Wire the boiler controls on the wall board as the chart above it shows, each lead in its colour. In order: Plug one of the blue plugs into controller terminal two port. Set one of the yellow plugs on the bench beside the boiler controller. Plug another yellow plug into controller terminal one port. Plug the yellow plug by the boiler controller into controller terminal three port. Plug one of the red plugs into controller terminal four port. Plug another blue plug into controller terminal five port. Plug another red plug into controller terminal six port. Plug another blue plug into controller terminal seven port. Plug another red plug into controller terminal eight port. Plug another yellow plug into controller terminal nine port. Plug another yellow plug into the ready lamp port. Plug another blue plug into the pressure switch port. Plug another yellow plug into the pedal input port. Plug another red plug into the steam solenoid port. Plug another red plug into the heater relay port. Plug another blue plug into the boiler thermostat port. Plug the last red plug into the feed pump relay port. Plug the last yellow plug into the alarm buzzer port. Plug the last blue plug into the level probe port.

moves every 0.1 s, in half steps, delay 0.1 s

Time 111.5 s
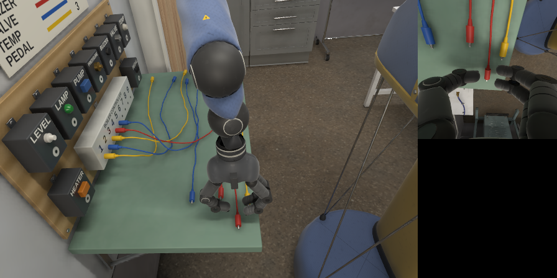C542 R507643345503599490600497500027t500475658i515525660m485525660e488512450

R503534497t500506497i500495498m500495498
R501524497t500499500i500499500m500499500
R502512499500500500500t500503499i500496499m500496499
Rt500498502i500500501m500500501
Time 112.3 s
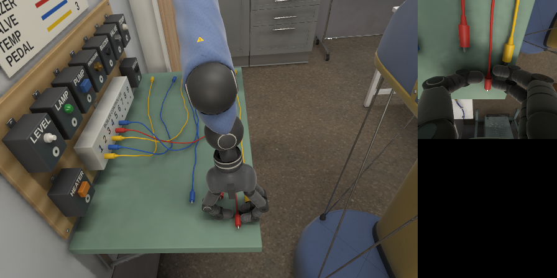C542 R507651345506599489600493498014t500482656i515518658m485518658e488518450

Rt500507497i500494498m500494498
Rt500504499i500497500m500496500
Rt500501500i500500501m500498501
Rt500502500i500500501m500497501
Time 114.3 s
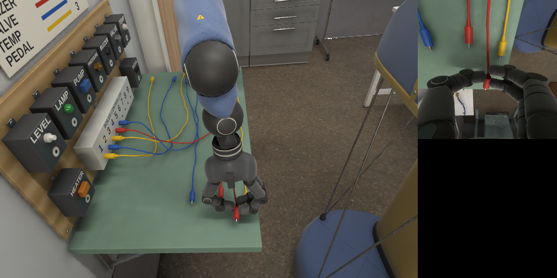C542 R507641345506599489600494497004t500486658i515511659m485515660e488512452

R460460558497532497500t500508496
R453466567497536497500
R453472567497538497500
R454474564497538497500
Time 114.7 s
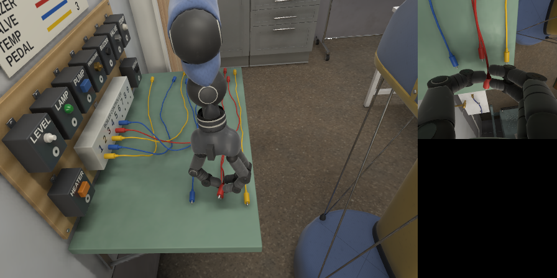C542 R498633358505599486596491475004t500487658i515511659m485515660e491509468

R454476564497538497500
R453476567499538496500e529490579
R453476567499538498500
R453478567497538499500
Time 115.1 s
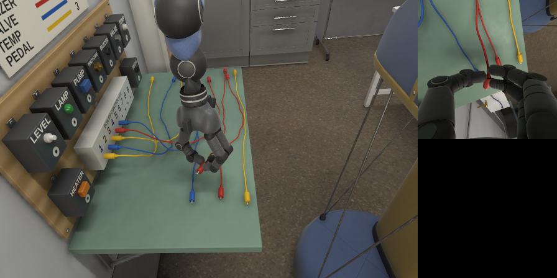C542 R488628372503598483585488449004t500487658i515511659m485515660e496507486

R453478567497538499500t500509495i500495497m500491496
R455482568497538497500t500508495
R455482566497538497500e536500568
R454484564497538497500e535498566
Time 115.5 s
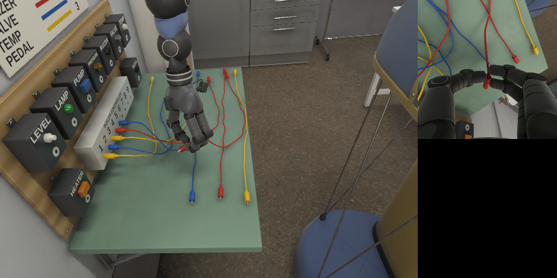C542 R478624387500598480567485427004t500487658i515511659m485515660e504507501

R454484564497538499500t500509495e536502562
R455486566497538499500t500508496i500495498e536504556
R455490566497538499500e535508554
R453486567496538499500t500508495e537506553
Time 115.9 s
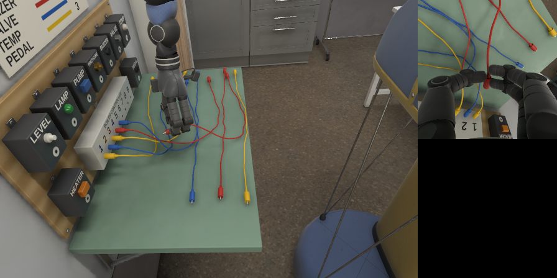C542 R467622401495597478544482412003t500487659i515511659m485515660e511506514

R455492566495538497500t500509495m500490496e536512549
R455496566497538497500t500508495m500491496e531514542
R452502565497538499500e527514535
R452516563496536499500e528520533
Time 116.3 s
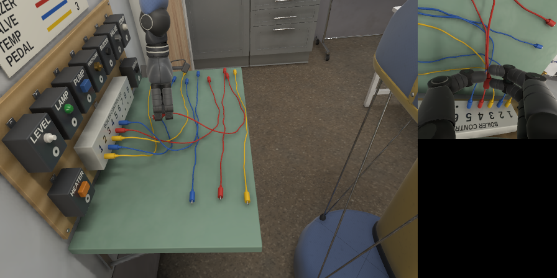C542 R457621416491597477517478404003t500487659i515511659m485515661e518508524

R445526555496530499500t500509495i500494497m500490496e515526520
R434526535497520499500t500508495i500495497m500491496e497526497
R429518514500512500500t500509495i500495497m500490496e480514477
R443520500t500511493i500493496m500489494e477516474
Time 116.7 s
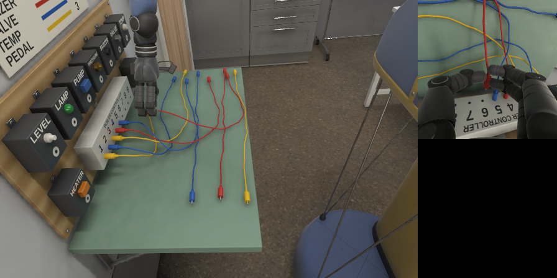C542 R444626426488596476498476403003t500487659i515510659m485515661e521511527

R463502496t500513492i500492495m500487494
R487502498t500514491i500491495m500486493
hold
Rt500510494i500494497m500489495
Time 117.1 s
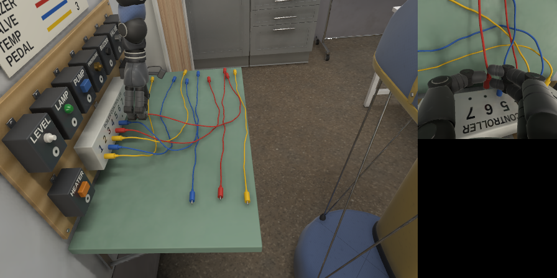C542 R437628426487596477497476403002t500487659i515509659m485515661e517513523

Rt500508495i500496498m500490496
hold
hold
hold
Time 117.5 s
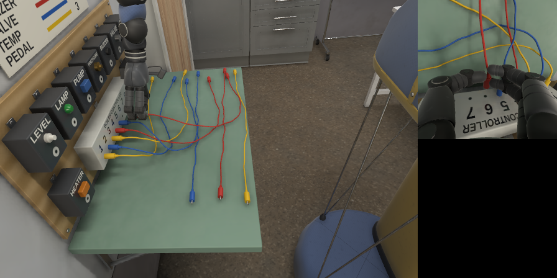C542 R437628426487596477497476403003t500487659i515509659m485515661e517513523

hold
hold
hold
R503494497
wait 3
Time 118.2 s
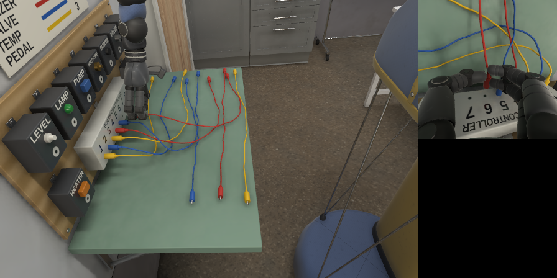C542 R437628426487596477497476403003t500487659i515509659m485515661e517513523

R494498500500498506500
R485496501499496511500
R479496501501498508500
R477496501500498506500
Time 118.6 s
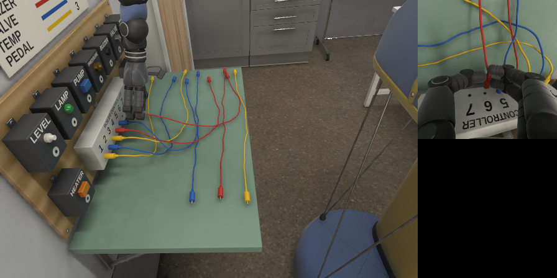C542 R435628426483596476500476403003t500487659i515509659m485515661e518513524

R478498499
R480498498
R482496498
R480494498t500511494i500494497m500489495
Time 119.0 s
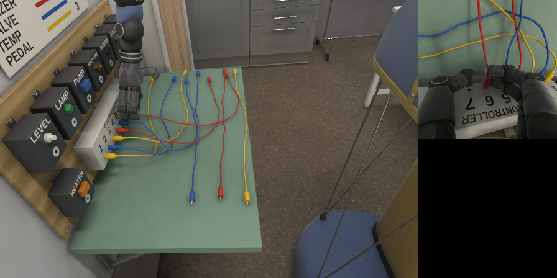C542 R430628426482595476501476403003t500487659i515509659m485515661e517514523

R483496499t500512493i500493496m500487494
Rt500514491i500491495m500486493
Rt500516490i500490494m500484492
Rt500517488i500489493m500483491
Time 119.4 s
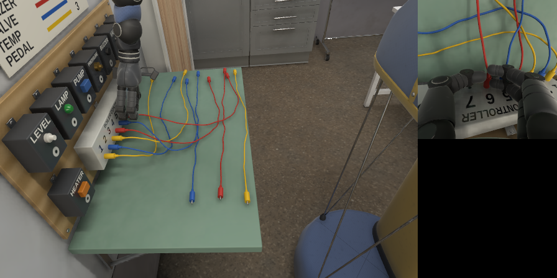C542 R429628427482595476501476403002t500487659i515508659m485515661e517514522

Rt500518488
R497496497t500512491i500495495m500488493
R501496497t500500497i500505499m500498497
Rt500492499i500512501m500505499
R500496500t500490500i500512501m500507499
R501496502t500490502i500509502m500507501
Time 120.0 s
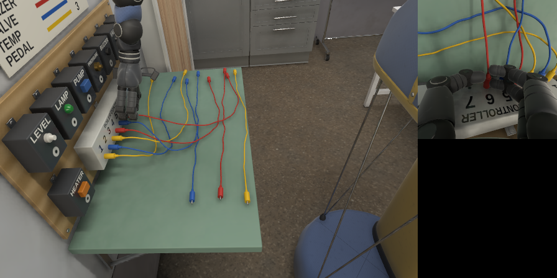C542 R429628427481595476501476403008t500485658i515513659m485516660e517514522

R507496502t500496501i500504501m500503501
R520490502t500499500i500501500e507492508
R532480502t500501500
R556466504t500501500i500499500
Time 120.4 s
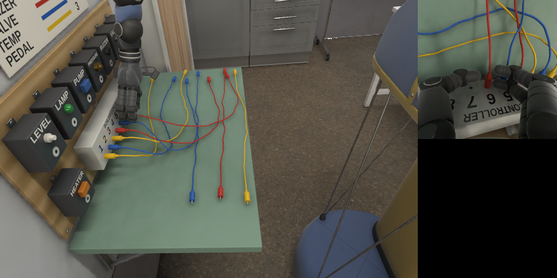C542 R430628427481595476501476403023t500476659i515522660m485522661e518513523

R574458513502502499500t500497500i500504500m500504499
R577464535503514497500t500496500
R567478555503526495500e549490551
R551494569504532492500e545494546
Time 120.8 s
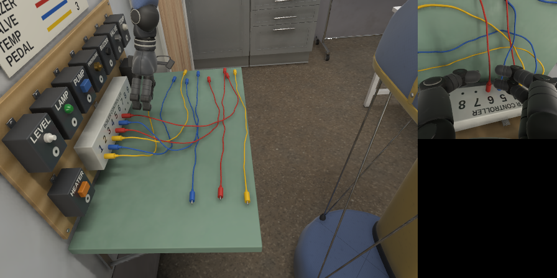C542 R444621431481596478497477403027t500474659i515524660m485524660e525510532

R537504578505536490500e537500536
R529512579505538490500e534504531
R526512578504538492500
R529510579504538492500
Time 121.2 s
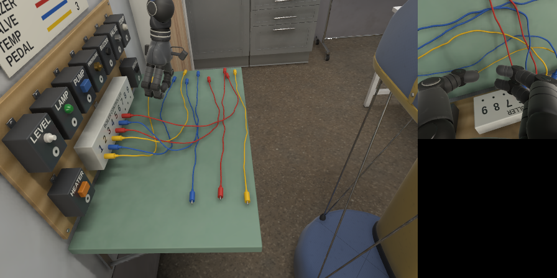C542 R452621448481597485471480406030t500473659i515525660m485525660e534509541

R531510578506538492500
R529510579506538492500
R528510577506540494500e531502523
R527512580504540494500e534500525
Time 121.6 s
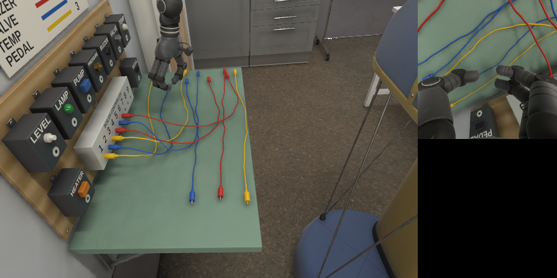C542 R458624465483598493445484418030t500473659i515525660m485525660e543511548

R526510578504538494500
R529510579504538492500
R531512578504538492500
R526508578504538494500
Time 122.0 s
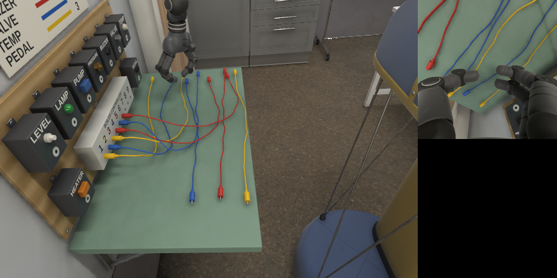C542 R464627482487599500423490437030t500473659i515525660m485525660e551511553

R526508578504538494500e532504519
R528510577504538494500e532500519
R528510577504538494500
R528510577504538494500
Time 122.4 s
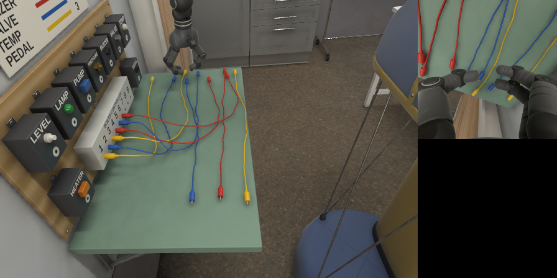C542 R470630500492600505408494461030t500473659i515525660m485525660e558512558

R529512579504540494500
R526516578503538495500
R524526570503534497500
R517538543503522497500e506510504
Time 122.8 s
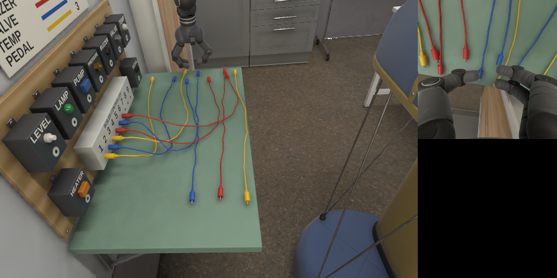C542 R476633517498600508401499489030t500473659i515525660m485525660e566514562

R507540515e492514494
R500524500e492512496
hold
hold
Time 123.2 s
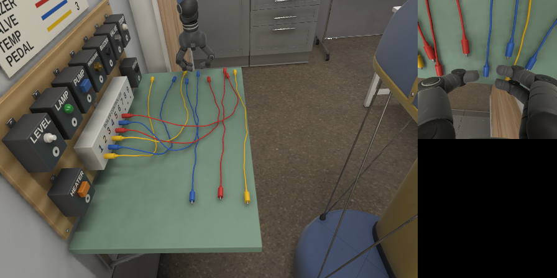C542 R478641523500600510400500498030t500473659i515525660m485525660e566517562

hold
hold
hold
hold
R503510495501502502500t500503499
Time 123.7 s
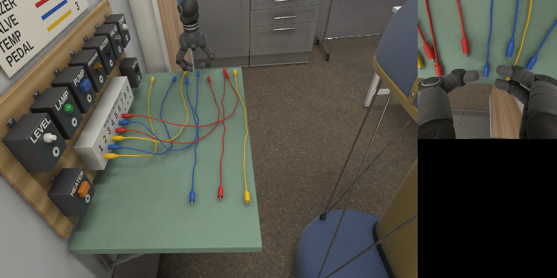C542 R478641523500600510400500498030t500473659i515525660m485525660e566516562

R506524492t500506498i500497499m500498499
R506532492502502499500t500504500i500497500m500497500
R503532495t500502500i500498500m500498500
R501526497t500505497i500495498m500495498
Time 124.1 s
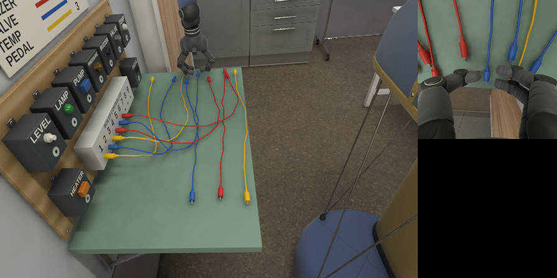C542 R478646522500599510400500499024t500477658i515524660m485524659e565518562

R504522499t500500501i500498501m500498501
Rt500501500i500498500m500498500
R501500497t500505498i500495498m500495498
Rt500498501i500501501m500500501
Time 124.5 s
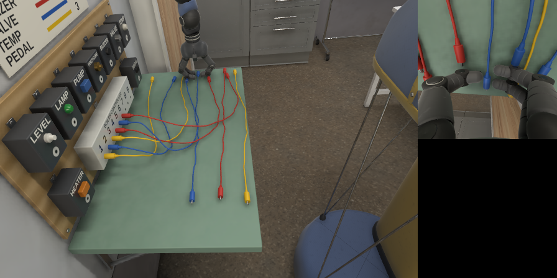C542 R478651522500599511400500500019t500479658i515520659m485521659e564521561

Rt500502501i500497501m500497501
Rt500502502i500497502m500497502
Rm500496501
Rt500504500i500496501m500495500
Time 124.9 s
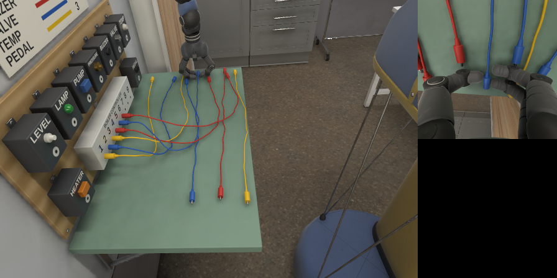C542 R478651522500599511400500500013t500482658i515517659m485518660e564521561

Rt500500501i500496501m500495500
Rt500498500i500496500m500500499
Ri500496501
Ri500496501
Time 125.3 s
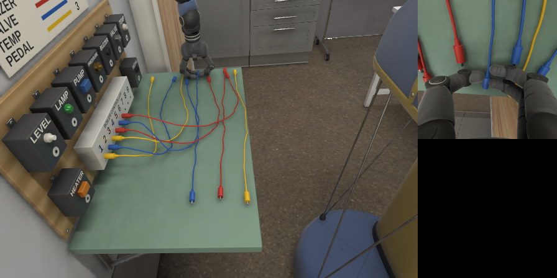C542 R478651522500599510400500500008t500483659i515512660m485515661e564521561

Ri500496501
Ri500496500
Ri500495500
hold
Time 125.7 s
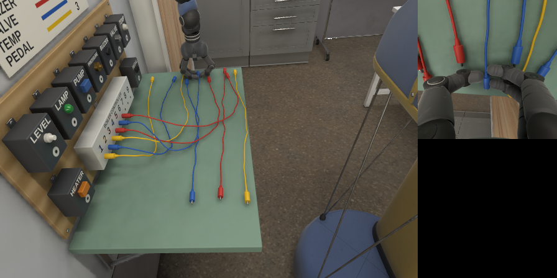C542 R478651522500599510400500500008t500481659i515508660m485516660e564521561

Rt500501500i500501500
Rt500506498i500498499m500496499
Rt500510495i500495497m500493497
Rt500513493i500492495m500490495
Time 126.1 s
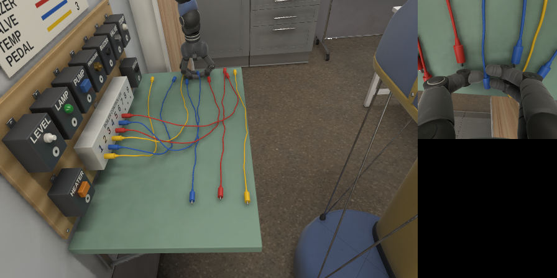C542 R478651522500599511400500500006t500482658i515506659m485516660e564521561

Rt500510495i500493496m500491496
Rt500507497i500495498m500493497
hold
Rm500492497
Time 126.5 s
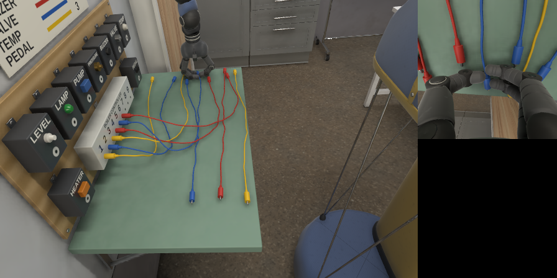C542 R478651522500599511400500500003t500485657i515505659m485515660e564521561

Rt500508496i500494497
hold
R501490497t500510495i500493496m500490496
R502478499t500511494i500492495m500489495
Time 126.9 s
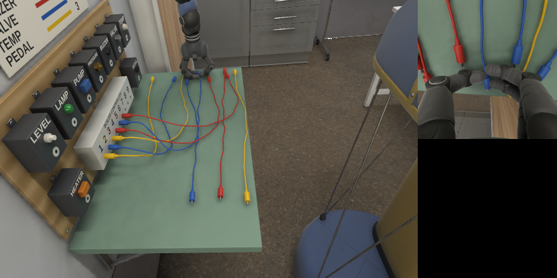C542 R478651522500599511400500500003t500485658i515504659m485515660e564521561

R502470499t500508496i500494497m500492496
R503466497m500491496
R503474497e500490500
R501486497e500492500
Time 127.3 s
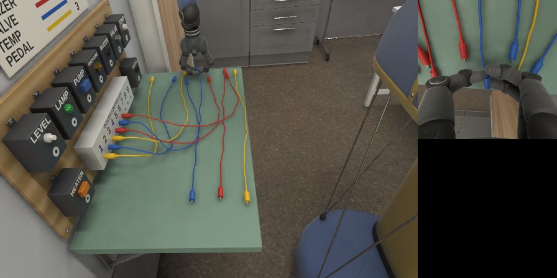C542 R478645522500599511400500500002t500485658i515504659m485515661e565519562

hold
hold
hold
hold
R501474496t500510495i500493496m500490495
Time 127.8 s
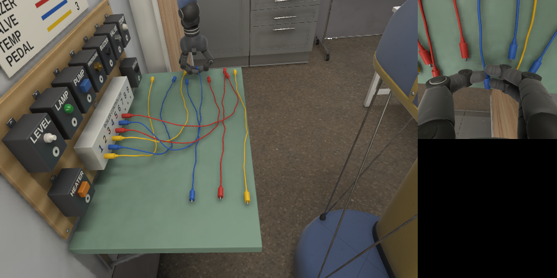C542 R478645522500599510400500500002t500485658i515504659m485515661e565518562

R499456490500496500500t500512493i500491495m500488494
R492454465499484503500t500513492i500490494
R485466437497470503500t500512493i500491495
R478476423497462503500
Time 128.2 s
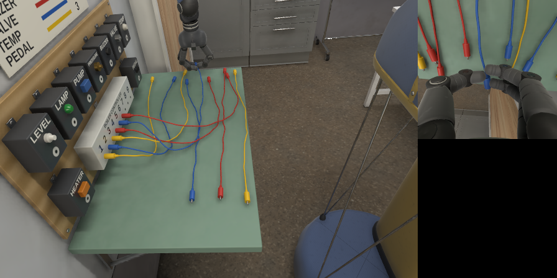C542 R477638519499599510400499494002t500485658i515504659m485515661e565516562

R475484420497460503500t500513492i500490494m500487493e466492482
R478488423497462503500t500515491i500489493m500486492e466494482
R478484423496462506500t500517490i500488493m500484492e471498482
R478484421496460506500t500517489i500487492m500483491e468496481
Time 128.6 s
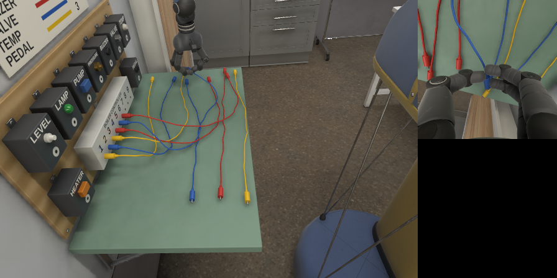C542 R472635503494600507406496467002t500485658i515504659m485515661e558514558

R478486421495460504500t500517489
R478486421495460504500
R480490422496462506500
R478484421494462506500t500516490i500488493m500484492e473496482
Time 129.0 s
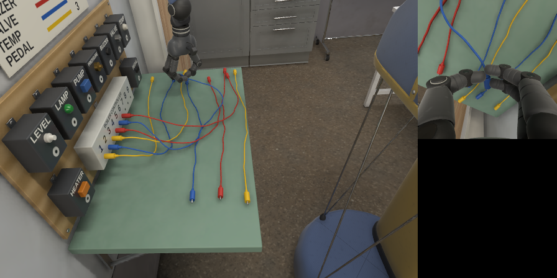C542 R467633486490599501420492441001t500486658i515503659m485515661e551513554

R478484421494460506500t500515491i500489493m500485492
R478484423496460506500i500488493m500484492
R478486421496462506500m500485492
R476486422494462506500t500516490
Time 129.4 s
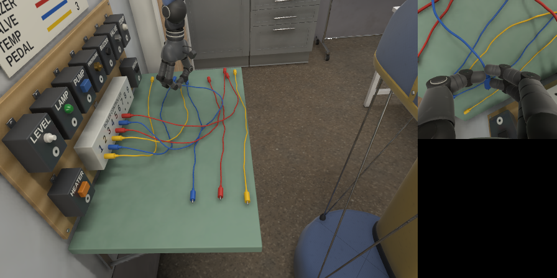C542 R461630470486599494440487421001t500486658i515503659m485515661e544512549

R478486421493460504500t500513492i500490494m500487493e469496477
R478486423493460504500t500514492m500486493
R476484422494462506500t500515491i500489493m500485492
R476486422494462506500t500517489i500487492m500483491
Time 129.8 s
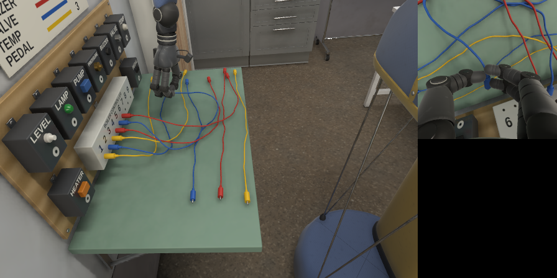C542 R456628453486598486466482408001t500486659i515503660m485515661e536511542

R473488425494464506500i500488492m500484491e466502469
R456496437494470506500t500514492i500490494m500486493e459502461
R437502456497478503500t500513492m500487493
R434504474497488503500t500514492m500486493
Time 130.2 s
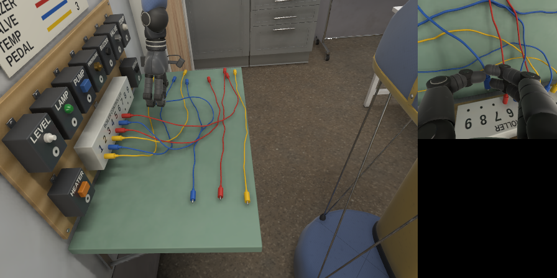C542 R449627438487597478491477403001t500486659i515503660m485515661e528512535

R450512489t500516491i500489493m500485492
R475502500t500517489i500487492m500483491
R494498500i500488492m500484491
Rt500513492i500490494m500486493
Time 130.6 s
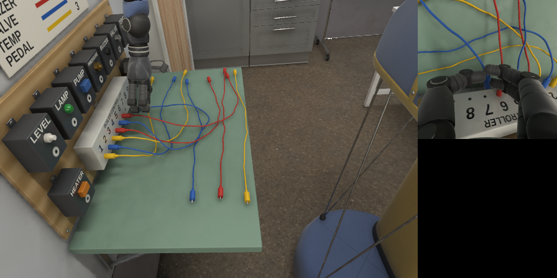C542 R437628435487596476497476403001t500486659i515503660m485515661e522513529

hold
hold
hold
hold
R497496499499506498500
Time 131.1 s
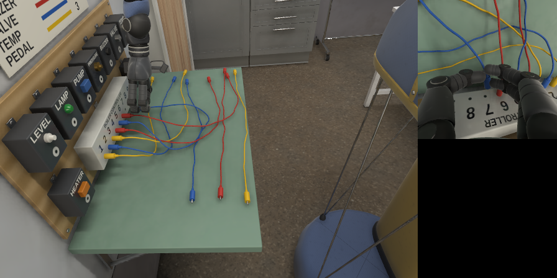C542 R437628435487596476497476403001t500486659i515503660m485515661e522513529

R493496498499512496500
R487496498499516496500
R483496499499516496500
R481496500499512496500
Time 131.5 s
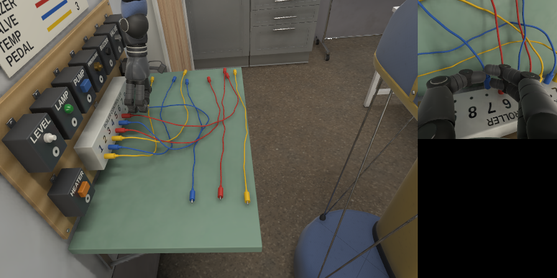C542 R436628435487596476489475404001t500486659i515503660m485515661e521514528

R480496498
R482496498
R483496499
R483496499501500502500t500514491
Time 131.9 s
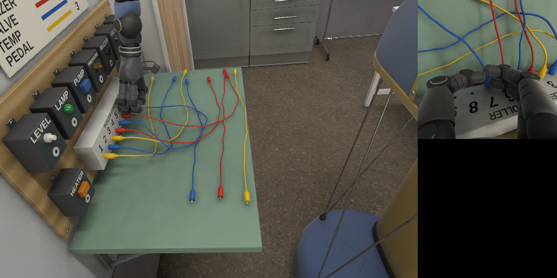C542 R431628435488596476484475405001t500486659i515503660m485515661e519514525

R481496500t500516490i500488492m500484491
R485498499t500517489i500487492m500483491
Rt500518488i500486491m500482490
hold
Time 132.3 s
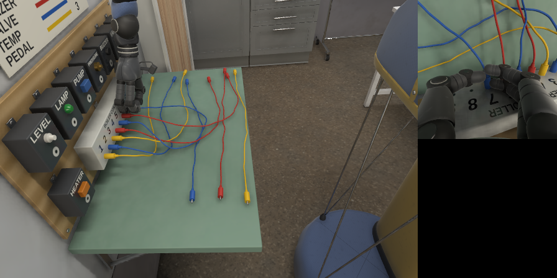C542 R429628435487596477484475405001t500486659i515503660m485515661e518515524

hold
R496496499t500516489i500489492m500484491
R502496499t500507495i500501497m500493495
R503496501t500496500i500513500m500502498
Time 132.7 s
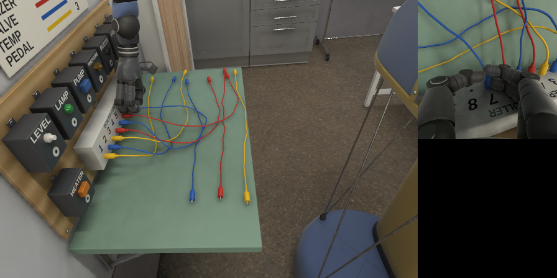C542 R429628435487596477484475405001t500486659i515503660m485515661e518515524

R503498501t500492501i500513500m500506499
R503496503t500491501i500516501m500506499
R505496503i500510501m500505500
R516490503t500498500i500505501
